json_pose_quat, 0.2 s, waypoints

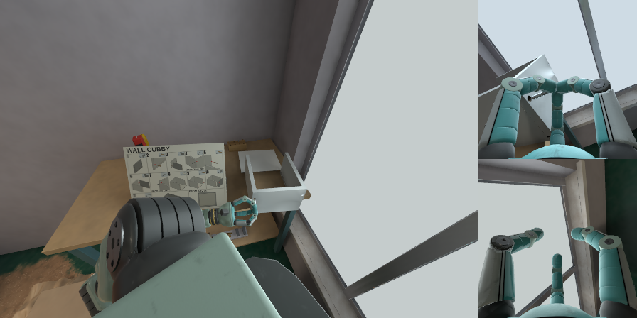R 251 -346 724, 53 -50 -69, -14 75 -65, 50, tips 0 -33 147, 28 16 147, -29 17 146. L 328 310 912, 86 -49 12, -50 -86 8, 1, tips 0 6 132, 9 -5 132, -8 -4 132. Base. Head 55 40. Camera 71 70 1451, 44 63 -64, 82 -58 0
{"right": {"position": [0.251, -0.346, 0.724], "rotation": [0.237, -0.160, 0.904, -0.318], "gripper": 0.050, "thumb": [0.000, -0.033, 0.147], "index": [0.028, 0.016, 0.147], "middle": [-0.029, 0.017, 0.146]}, "left": {"position": [0.328, 0.310, 0.912], "rotation": [0.218, 0.648, -0.144, 0.715], "gripper": 0.001, "thumb": [0.000, 0.006, 0.132], "index": [0.009, -0.005, 0.132], "middle": [-0.008, -0.004, 0.132]}, "base": [0.000, 0.000, 0.000], "head": [0.954, 0.692]}

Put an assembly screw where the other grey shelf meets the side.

{"right": {"index": [0.028, 0.017, 0.146]}, "left": {"position": [0.330, 0.312, 0.912], "rotation": [0.215, 0.649, -0.142, 0.716], "gripper": 0.000, "thumb": [0.000, 0.002, 0.129], "index": [0.000, -0.001, 0.125], "middle": [-0.001, -0.002, 0.128]}, "base": [0.000, 0.000, 0.001], "head": [0.953, 0.692]}
